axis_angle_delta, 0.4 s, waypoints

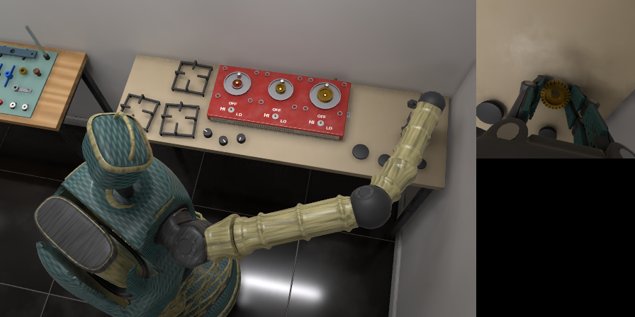R 882 -532 848, 0 0 -100, 67 -74 0, 48. Base. Camera -60 -636 2482, 27 31 -91, 63 -77 -8

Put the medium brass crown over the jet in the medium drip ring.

position: -3.9 11.6 7.1; gripper: 4.2
base: 0.0 0.0 0.0
